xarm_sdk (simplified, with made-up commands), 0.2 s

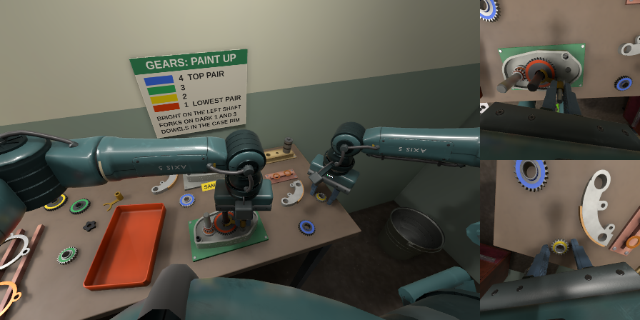R 385 -352 14, 0 0 -100, 82 57 0, 42. L 341 -96 72, 0 0 -100, -27 -96 0, 13. Base. Camera 109 -23 497, 70 -20 -69, -27 -96 0
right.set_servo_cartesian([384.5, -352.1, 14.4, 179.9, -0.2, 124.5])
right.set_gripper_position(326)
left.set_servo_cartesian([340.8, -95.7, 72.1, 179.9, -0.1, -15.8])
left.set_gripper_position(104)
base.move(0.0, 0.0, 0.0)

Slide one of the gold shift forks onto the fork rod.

right.set_servo_cartesian([384.4, -352.1, 14.4, 179.9, -0.2, 124.5])
left.set_servo_cartesian([340.8, -95.7, 68.1, 179.9, -0.1, -16.4])
left.set_gripper_position(0)
